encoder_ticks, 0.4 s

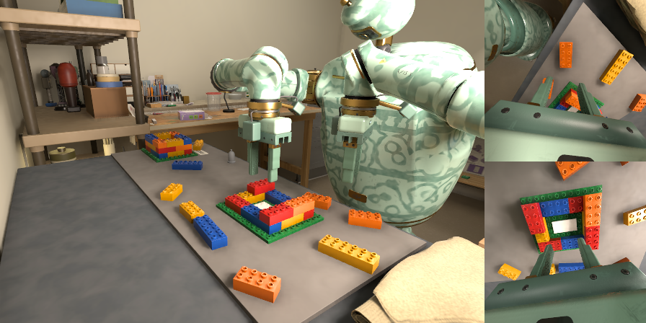R joints 113 14 -89 94 133 -112 109, 503 -8 111, 1 1 -100, -13 99 1, 47. L joints 103 34 -73 134 146 -128 82, 366 111 120, 0 0 -100, 91 42 0, 48. Torso joints 188. Base. Camera 867 460 323, -53 -79 -30, -83 55 0
3331,2210,1040,3121,3564,776,3292,47,3223,2431,1217,3577,3704,586,2987,48,188,0,0,2048

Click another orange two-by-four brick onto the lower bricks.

3337,2452,1079,3312,3635,703,3177,47,3193,2290,1176,3501,3622,600,3032,48,189,0,0,2048
